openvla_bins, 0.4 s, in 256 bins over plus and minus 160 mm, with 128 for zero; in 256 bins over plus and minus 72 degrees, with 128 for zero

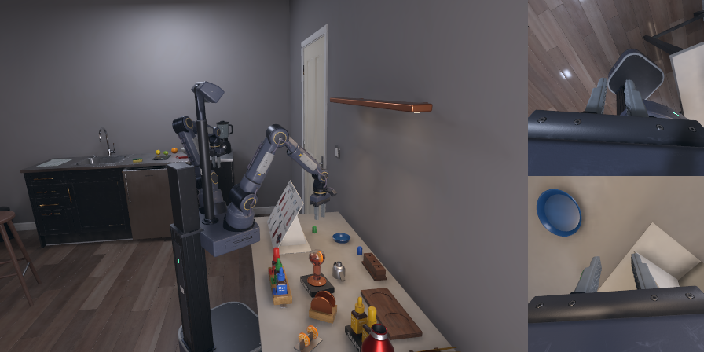R 289 208 1671, 3 97 25, -72 20 -66, 42. L -313 -67 2137, 4 96 26, 91 7 -41, 25. Base. Camera 808, -4 -96 -26

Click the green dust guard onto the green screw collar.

126 124 204 128 124 127 98 128 128 128 128 128 128 58 128 128 128
